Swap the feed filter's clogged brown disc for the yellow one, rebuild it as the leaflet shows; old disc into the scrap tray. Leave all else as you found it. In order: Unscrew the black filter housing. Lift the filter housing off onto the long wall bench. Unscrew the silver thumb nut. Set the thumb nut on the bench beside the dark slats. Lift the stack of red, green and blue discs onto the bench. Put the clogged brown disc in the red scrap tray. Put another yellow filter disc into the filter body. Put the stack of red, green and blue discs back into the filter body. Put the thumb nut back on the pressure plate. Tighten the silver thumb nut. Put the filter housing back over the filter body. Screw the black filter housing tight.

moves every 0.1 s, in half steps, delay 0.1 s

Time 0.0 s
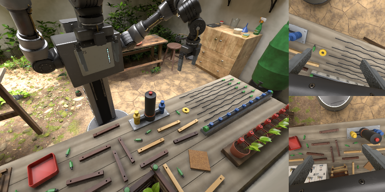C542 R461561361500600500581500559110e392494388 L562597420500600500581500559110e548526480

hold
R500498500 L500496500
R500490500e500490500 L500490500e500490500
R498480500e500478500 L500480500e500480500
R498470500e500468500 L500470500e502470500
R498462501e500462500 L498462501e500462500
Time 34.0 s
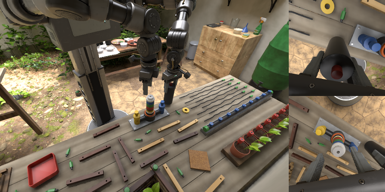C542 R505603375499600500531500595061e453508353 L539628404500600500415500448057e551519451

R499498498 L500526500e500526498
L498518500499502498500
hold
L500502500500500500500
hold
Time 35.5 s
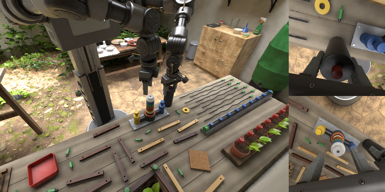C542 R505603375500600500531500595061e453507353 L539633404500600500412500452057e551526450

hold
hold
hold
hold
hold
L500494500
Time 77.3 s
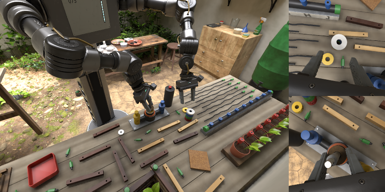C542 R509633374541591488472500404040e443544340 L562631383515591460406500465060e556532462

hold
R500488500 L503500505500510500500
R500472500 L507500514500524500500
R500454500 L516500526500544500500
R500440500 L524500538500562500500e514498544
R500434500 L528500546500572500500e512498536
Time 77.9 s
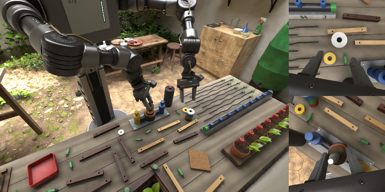C542 R509628374541591488472500404040e443540340 L564632386507591458402500482060e558532466

R500432500 L528502548500574500500e509504525
R500434500 L524502538500564500500e502504511
R498436500 L514504526500546500500e498504500
R482450490500504500500 L507502512500524500500
R459470474500508500500 L501500506500510500500
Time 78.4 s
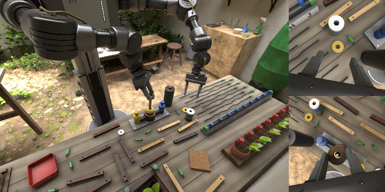C542 R509610374541591488472500404040e443527338 L570632397483591461408500540060e559532471

R430494457500514500500e458484459 L500498502500502500500
R405514441500518500500
R394522434500520500500
R389526431500522502500
R387528430500522502500
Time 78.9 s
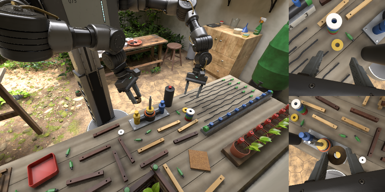C542 R490609362539590483459500409040e430525327 L571632397481591462410500544060e559532471

R388528433500522500500
R388526433500522500500e398512454
R387526430500522502500
R387526430500522502500
R386526432500522500500
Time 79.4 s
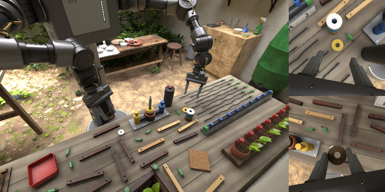C542 R460616342534590475441500419040e403529313 L571632397482591462410500544060e559532471

R386524432500522500500
R386526432500522500500
R386526432500522500500e348508508
R388524433500522500500
R387524430500522500500 L500500500
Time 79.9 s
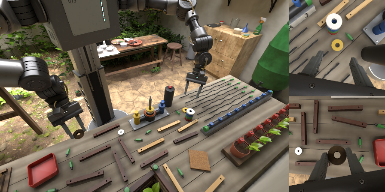C542 R429623324528591469426500433040e365534310 L570632397482591462410500544060e559532471

R388524433500522500500
R397522439500520500500
R408520446498518500500
R431518459498514500500
R457516474500510500500
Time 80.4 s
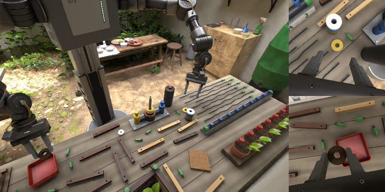C542 R401630306522591464414500448040e332534320 L570632397482591462410500544060e559532471

R480510487
R493504496
hold
hold
hold
R500502500 L500502500500500500497
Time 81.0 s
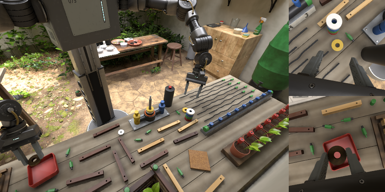C542 R395632303520591463412500452040e327534323 L570632397482591462410500544060e559532471

R500514498 L497514495
R497528493 L493530488
R496544491 L488548481
R494556488e518518492 L485560476
R496558493e523520491 L485564476
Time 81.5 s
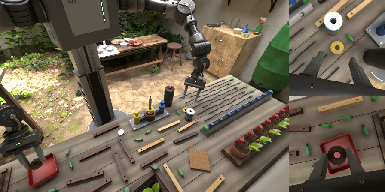C542 R394639301520591463412500452040e329536322 L569640394481591462410500544057e557537467

R499554496 L487558478
R500544500 L490546481
R500532502 L493536486
R498524501 L494526490
R500518502 L496518493
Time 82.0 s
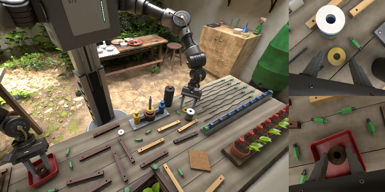C542 R394652300520591463412500452040e334542320 L566653389481591462410500544057e552549459

L499510496
R500502500
hold
L500500502500500500494
hold
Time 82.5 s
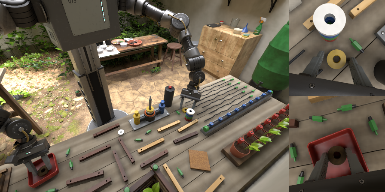C542 R394654300520591463412500452040e335543320 L565655388481591462410500544057e550551457

L500500500500500500494
L500500500500500500494
L500500500500500500494
L500500500500500500494
L500498500500500500494
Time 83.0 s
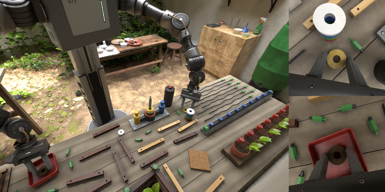C542 R394653300520591463412500452040e335543320 L565655388481591462410500544041e550551457

L500500500500500500494
hold
L500500500500500500494
hold
hold
R500500500500500500514
R500500500500500500513
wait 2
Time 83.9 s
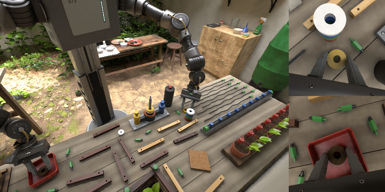C542 R394653300520591463412500452048e335543320 L565655388481591462410500543040e550551457

hold
hold
R500490502 L500490500
R500472502 L500472500
R502448500 L500448500
R503426503500496500500 L498426501
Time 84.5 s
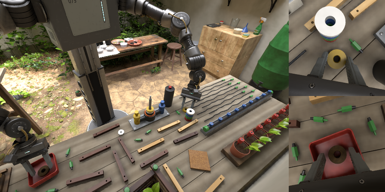C542 R394651300520591463412500452053e334542320 L566653388482591462410500543040e551549458

R523424516501480502505 L484414498
R557440536507452506500 L463414493500498500500
R588464553510426509500e542488477 L440424484500494500500
R606486564511408513500e577496462 L421440479501494502500
R613496570510402517500e607500455 L409448477501494502500
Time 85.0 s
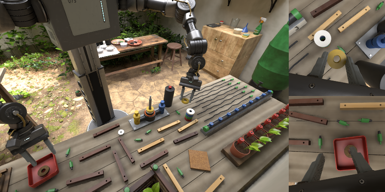C542 R405635308527593474432499426058e333535319 L558631386483591461409501541040e557533464

R613498571508400518500e629498456 L405450476500492500500
R609498571504400517500 L405452476500492500500
R607498570500400518500 L405450478500494502500
R607496570496400518500 L403450477501494502500
R606496566494400517500 L407450476502492500500e478466452
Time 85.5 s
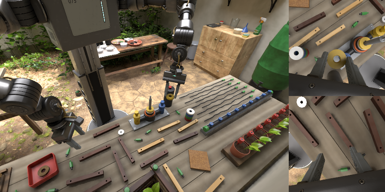C542 R434634327521598503520499402058e369535310 L533618380485591460406500535040e556525461

R608496564490400516500 L411454477500494500500e475466449
R607498562487400513500 L422460482500494500500
R597506558488408509500 L439476488
R583516548488424506500 L463492491500498500500
R558528534491446504500 L478512497
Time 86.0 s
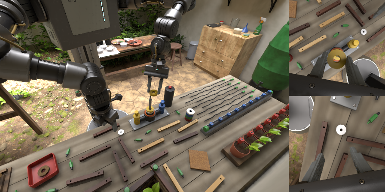C542 R462634344502600504590500456058e414532318 L511607374488591460404500529040e550517449

R527534517496474501500 L490522498
R507526504498492500500 L499526498
R500512498 L498524500
R498502500 L500518500
hold
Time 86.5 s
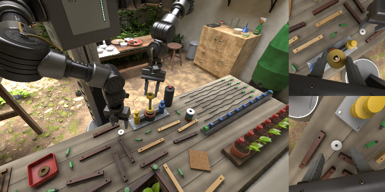C542 R470640348500600500598500481058e426535325 L508612373488591460404500529040e549521447

hold
hold
hold
L498506500
R500500500 L496512499
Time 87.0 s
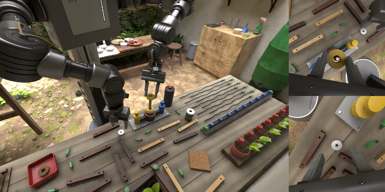C542 R470640348500600500598500480058e426535325 L509613373488591460404500529040e549522447

L498518500
L500520500
L500528500
L500538500
L500544502
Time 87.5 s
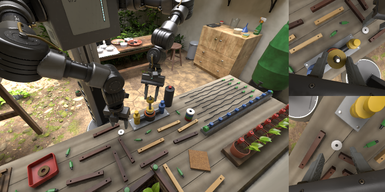C542 R470640348500600500598500480058e426535325 L508619373488591460404500529040e549526446

L500546500
L500546500
L498544501
L500532500
L500522500498498500500
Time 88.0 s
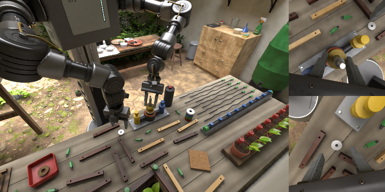C542 R470640348500600500598500480058e426535325 L508632373488591460404500529040e548535445

L500510500
L500504502500500500500
hold
hold
L500498500500500500520
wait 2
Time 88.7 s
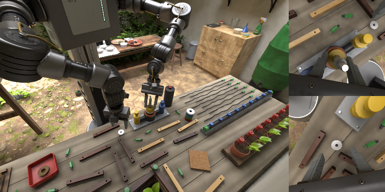C542 R470640348500600500598500480058e426535325 L508634373488591459404500529040e547538446

hold
hold
hold
L500498502
L503484507e506480501
Re504496501 L505468515
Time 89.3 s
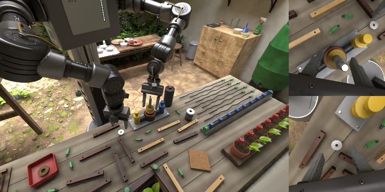C542 R470640348500600500598500480058e426535325 L508633373488591459404500529060e547538446

L507446524
L509430531
L512424536
L519432533500496500503
L546474523502486500500
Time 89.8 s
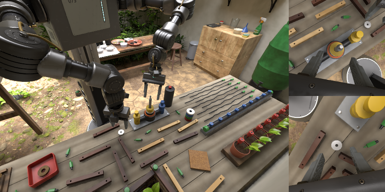C542 R470640348500600500598500480058e426535325 L510619380488590459404500529060e552526452

L575520511502474500500
L604544504500464500500
L619548499500458500500
L628546497500454500500
L624540496500454500500
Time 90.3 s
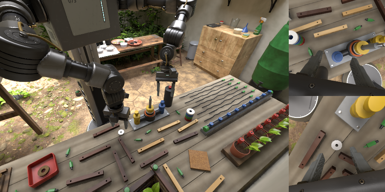C542 R470640348500600500598500480058e426535325 L532622383499591458400500503063e556528462

L612534497500458500500e501522506
L593528497499464498500e497516495
L568520497499474498500e497514495
L543512500500484500500
L520506501500492500500
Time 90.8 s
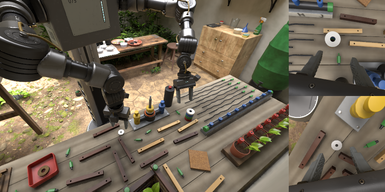C542 R470640348500600500598500480058e426535325 L559631383513591460405500469063e557534463

hold
hold
hold
hold
L502514492500500500495
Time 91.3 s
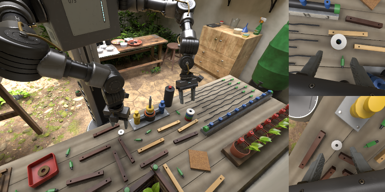C542 R470640348500600500598500480058e426535325 L562631383514591460406500465063e556535463

L506530485
L507550477
L511562472
L509566471
L508558475
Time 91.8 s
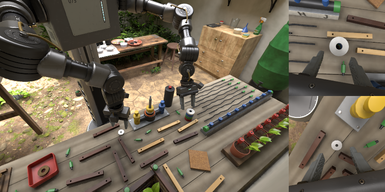C542 R470640348500600500598500480058e426535325 L564641378514591461406499465058e553542457

L507548479
L506538483
L505528487
L502520490
L501510496
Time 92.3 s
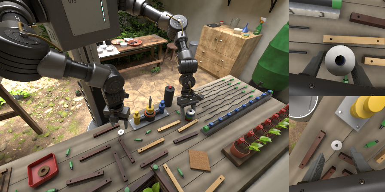C542 R470640348500600500598500480058e426535325 L566654373514591461406500465058e546553449

hold
hold
L500500500500500500494
hold
L500500500
L500500500500500500494
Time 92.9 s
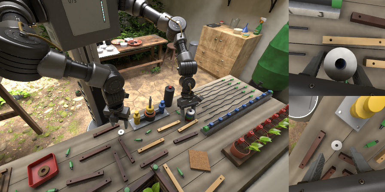C542 R470640348500600500598500480058e426535325 L566655372514591460406500465053e545554448

hold
L500498500500500500494
hold
L500500500500500500494
hold
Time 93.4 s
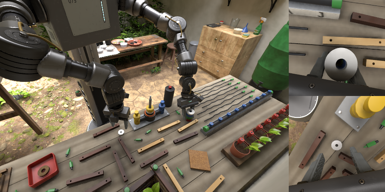C542 R470640348500600500598500480058e426535325 L566655372514591461406500465041e545554448

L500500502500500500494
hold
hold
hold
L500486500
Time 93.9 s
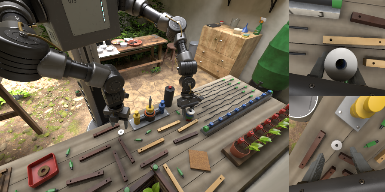C542 R470640348500600500598500480058e426535325 L566655373514591460406500465040e545554449

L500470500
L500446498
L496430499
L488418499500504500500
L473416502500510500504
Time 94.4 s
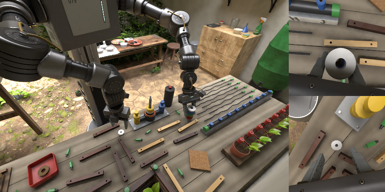C542 R470640348500600500598500480058e426535325 L566645372514591460406500465041e549546451

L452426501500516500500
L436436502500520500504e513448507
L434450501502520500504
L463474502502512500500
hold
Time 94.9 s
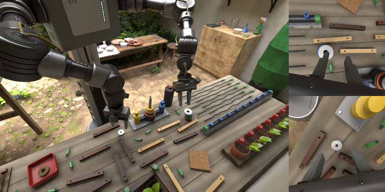C542 R470640348500600500598500480058e426535325 L553626373509591459402500479035e553532455

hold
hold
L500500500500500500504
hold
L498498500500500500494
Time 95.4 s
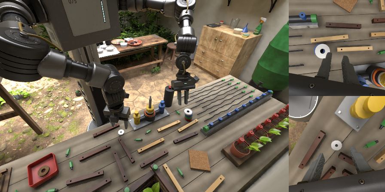C542 R470640348500600500598500480058e426535325 L552625373508591459402500481024e553531455

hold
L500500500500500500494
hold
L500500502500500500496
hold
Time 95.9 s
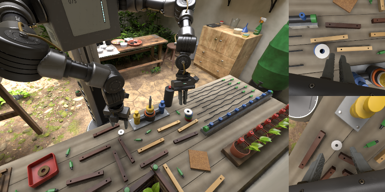C542 R470640348500600500598500480058e426535325 L552625373508591459402500481012e553531455

L500498500500500500497
L506502501502502500540
L515512506506506501540
L530526511514510503540
L546538515520514503540
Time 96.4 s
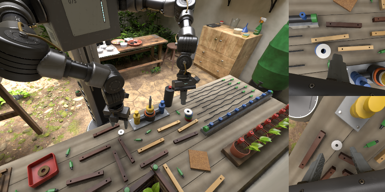C542 R470640348500600500598500480058e426535325 L553626373507592460402500483002e553531454

L550540516522516501540
L538530513518512502536
L524518510512508501500
hold
L501500502
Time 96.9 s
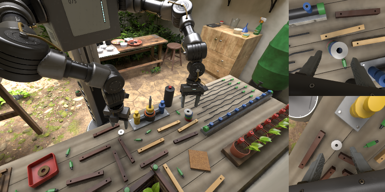C542 R470641348500600500598500480058e426535325 L564635377501597475400499494066e548535446

hold
hold
hold
L501516494
L500532492
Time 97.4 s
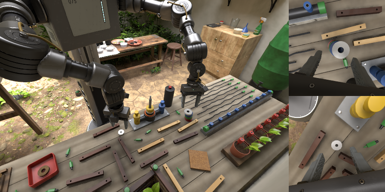C542 R470640348500600500598500480058e426535325 L564635377501597476400500494066e548535445

L498544489
L501548486
L501552488
L499548487
L500542490
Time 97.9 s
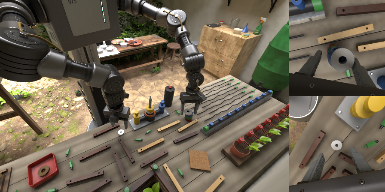C542 R470640348500600500598500480058e426535325 L564648374501597476400500494066e542545440

L502534492
L499526494
L499520494
hold
hold
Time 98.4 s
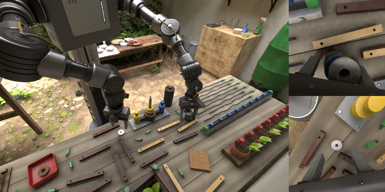C542 R470640348500600500598500480058e426535325 L564655372501597476400500494066e535554435

L500500500
L500500500500500500494
hold
hold
L500500500500500500494
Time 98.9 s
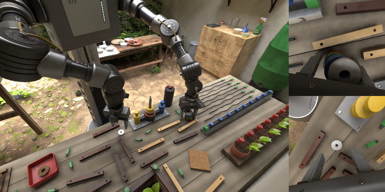C542 R470640348500600500598500480058e426535325 L564655372501597476400500494060e534554434

L500500500500500500494
L498500501500500500494
L498500501500500500494
hold
L500500500500500500494
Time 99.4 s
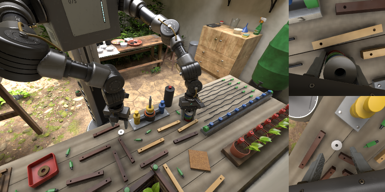C542 R470640348500600500598500480058e426535325 L564655372501597476400500494048e534554434

hold
L500500500500500500494
hold
L500500500500500500494
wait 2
L500500500500500500515
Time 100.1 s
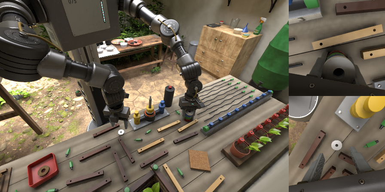C542 R470640348500600500598500480058e426535325 L564655372501597476400500494042e534554434

L500500500500500500511
hold
hold
L500500502494500499500
L501500502484500498500
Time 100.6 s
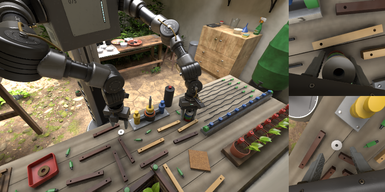C542 R470640348500600500598500480058e426535325 L564656372501597476400500494053e534554434

L501498502476500498500
L501496502473500500500
L500496502480500499500
L498498500490500500500
hold
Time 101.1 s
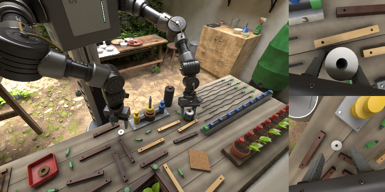C542 R470640349500600500598500480058e426535325 L564655372503591459400500494053e545554448

hold
L500500500500500500494
hold
hold
L500500500500500500494
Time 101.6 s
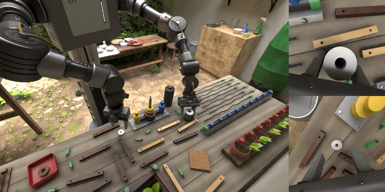C542 R470640348500600500598500480058e426535325 L564655372503591458400500494050e545554449

L500500500500500500494
L500498500500500500494
L500498500500500500494
hold
hold
